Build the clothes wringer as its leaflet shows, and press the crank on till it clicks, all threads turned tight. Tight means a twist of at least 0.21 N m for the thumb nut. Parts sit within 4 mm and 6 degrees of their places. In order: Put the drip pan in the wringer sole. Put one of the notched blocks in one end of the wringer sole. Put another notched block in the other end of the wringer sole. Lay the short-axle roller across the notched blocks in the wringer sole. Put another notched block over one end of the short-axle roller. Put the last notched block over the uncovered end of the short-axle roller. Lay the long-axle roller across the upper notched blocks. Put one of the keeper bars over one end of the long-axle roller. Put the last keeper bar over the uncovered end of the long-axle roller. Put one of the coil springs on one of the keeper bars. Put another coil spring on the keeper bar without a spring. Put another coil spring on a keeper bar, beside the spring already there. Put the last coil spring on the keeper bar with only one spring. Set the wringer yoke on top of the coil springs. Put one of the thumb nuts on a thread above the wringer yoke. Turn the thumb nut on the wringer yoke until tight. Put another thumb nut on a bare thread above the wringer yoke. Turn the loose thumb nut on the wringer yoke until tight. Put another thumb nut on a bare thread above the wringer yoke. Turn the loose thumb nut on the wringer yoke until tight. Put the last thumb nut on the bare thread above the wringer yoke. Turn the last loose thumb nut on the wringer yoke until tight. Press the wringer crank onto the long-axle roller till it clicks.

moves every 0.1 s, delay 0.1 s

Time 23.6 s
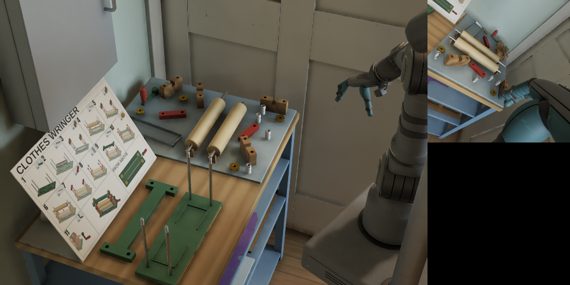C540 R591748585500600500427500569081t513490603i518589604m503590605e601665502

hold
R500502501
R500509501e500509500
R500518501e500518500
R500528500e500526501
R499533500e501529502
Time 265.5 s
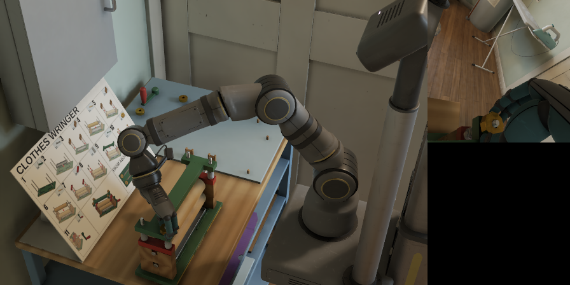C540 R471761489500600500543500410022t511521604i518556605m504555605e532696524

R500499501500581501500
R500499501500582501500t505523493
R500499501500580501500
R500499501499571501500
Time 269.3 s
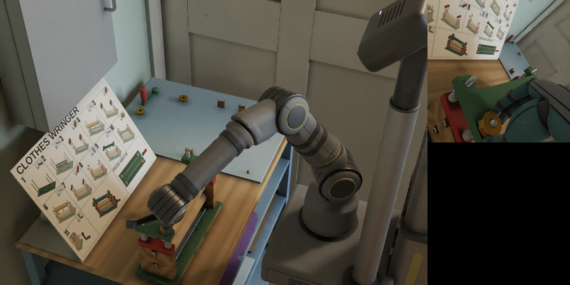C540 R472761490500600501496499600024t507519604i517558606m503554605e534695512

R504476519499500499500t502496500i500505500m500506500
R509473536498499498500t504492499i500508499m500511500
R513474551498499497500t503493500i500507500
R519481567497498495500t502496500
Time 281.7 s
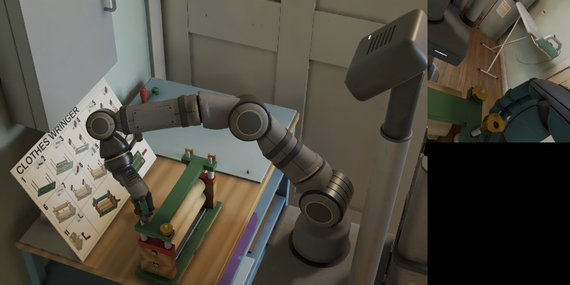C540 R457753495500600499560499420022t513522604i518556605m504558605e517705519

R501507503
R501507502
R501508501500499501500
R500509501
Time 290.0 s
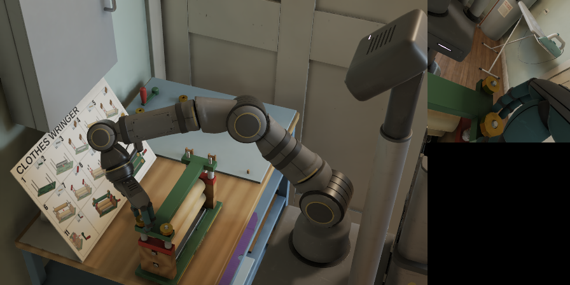C540 R457761495501600499561499420036t513515605i517563606m504564605e516706518

Rt499505500i500493500m500495500
R500499501500502500500t499500500i500493500m500495500
R500499500500503500500i500498499m500495500
R500499501500509500500i500499499m500495500
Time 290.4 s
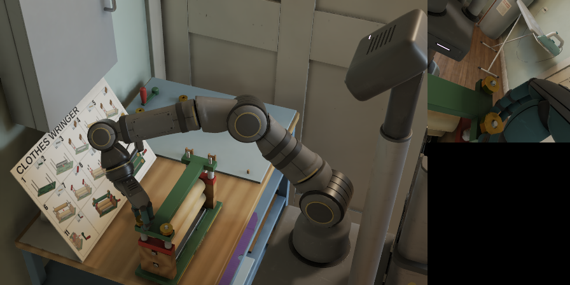C540 R457760495501600499559499419026t513518605i518557606m504557605e516705518

R500500501500518500500m500495500
R500500501500534500500t501507499i500493499m500499500
R500500501500549500500t501512498i500490498m500498499
R500499501500563500500t502516496i500488497m500496497
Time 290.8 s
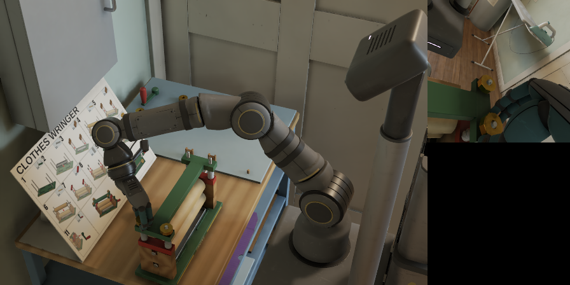C540 R457760495500600499547499411025t512518605i518556605m504555606e519703519

R500499501500573500500i499489497
R499499501500578500500
R499499501500581501500
R500499502500581501500
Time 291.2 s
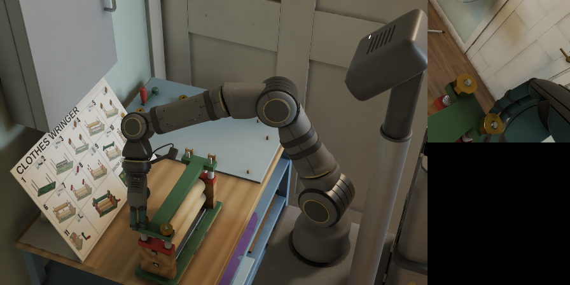C540 R457761495500600500479500402023t512519604i518554606m503555605e534692516

R500499502500580501500
R500499502500571501500
R500499502500561501500
R501499502500552501500
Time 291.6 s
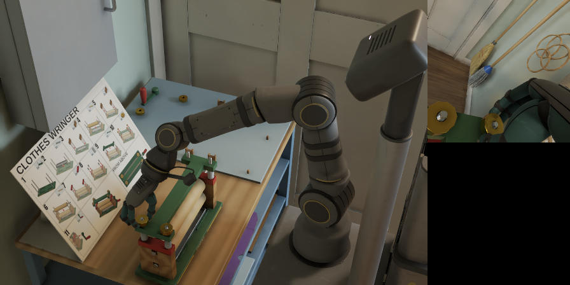C540 R457761495501600500413501451023t512520604i518555606m503555605e551685505

R501499501500548501500
R501499501500546501500
R500499501500546501500
R500500501501547500500
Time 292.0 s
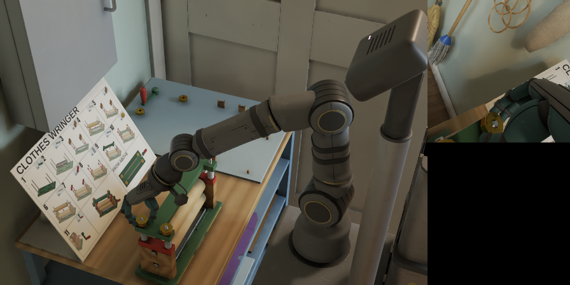C540 R457761495500600499400500503023t512521604i518556606m503556605e556685500

R500500501501555500500t503512497m500494498
R500499501502565500500
R500499502502574501500
R499498502502579501500
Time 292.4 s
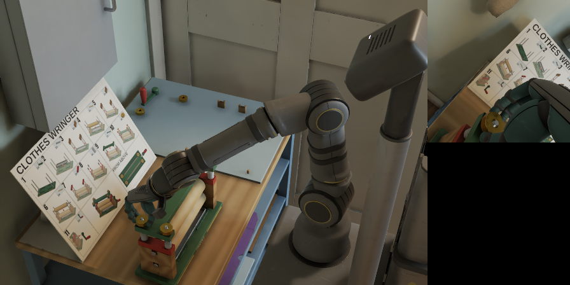C540 R457761495501600499416502554023t513521604i518556606m503556605e551685501

R500499502502581501500i499487496
R500499501502581500500
R501499501502581499500e432540497
R501500500502579498500
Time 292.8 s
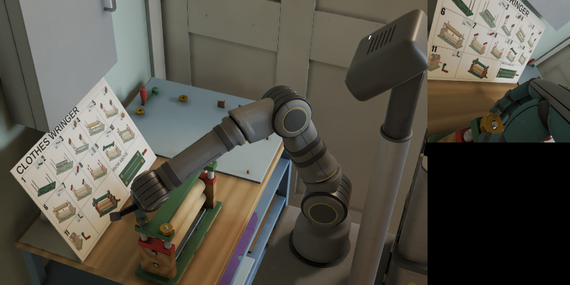C540 R457761496499600498483502599022t513520604i518555606m503555605e532692504

R501500500502560498500
R501500500502537498500
R501499500
hold
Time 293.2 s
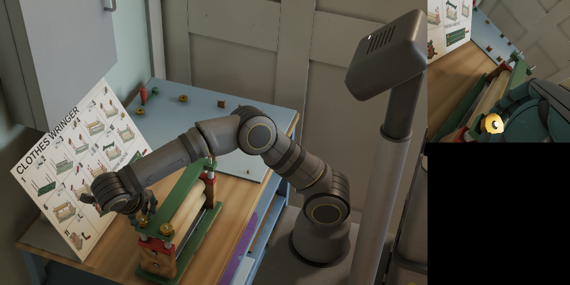C540 R457761496500600500550500587022t513520604i518555606m503555605e517702503

hold
hold
R500499500500491500500t501510498i499491498m501496499
R500499500500480500500t500504499i500496499m500499499
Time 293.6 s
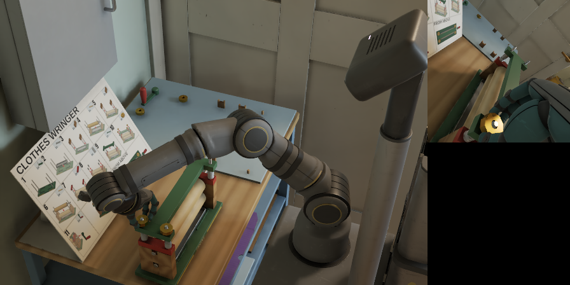C540 R457761496500600501554499584022t513520604i518555606m503555605e516703503

R500499500500460500500t500499500i500501500m500501500
R500499501500443500500
R500499501500430500500t500498500i500501500m500502500
R500499501500423500500t499498500i500502500m500502500
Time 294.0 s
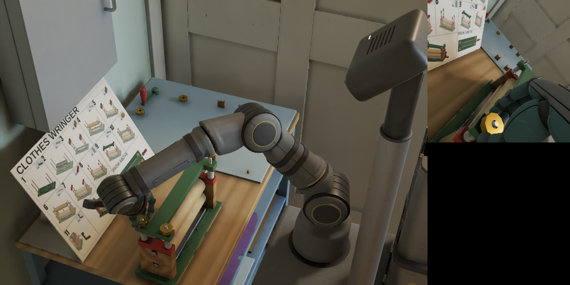C540 R457761495500600501526500597026t514519604i518557606m503557605e522698503

R500499500500421500500t499495500i500505499m500506500
R501499500501421500500t499495500i500507499m500506500
R502500500501425500500t500497500
R502500500501429500500t500499500i500503500m501502500
